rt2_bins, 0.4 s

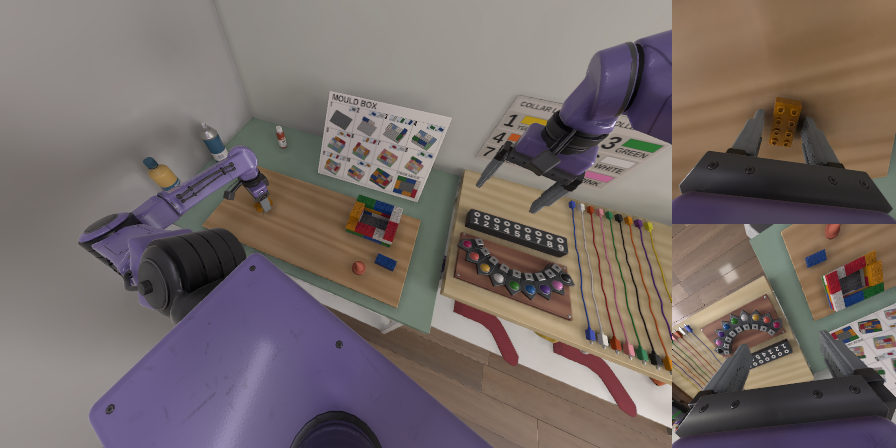R 538 -56 355, 0 0 -100, 0 100 0, 94. L 323 559 32, 0 0 -100, 17 98 0, 52. Base. Head 38 59. Camera 103 42 704, 40 31 -86, 61 -79 0

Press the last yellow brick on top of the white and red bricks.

0 128 128 128 128 128 128 0 128 128 128 128 128 128 223 128 128 128 128 128
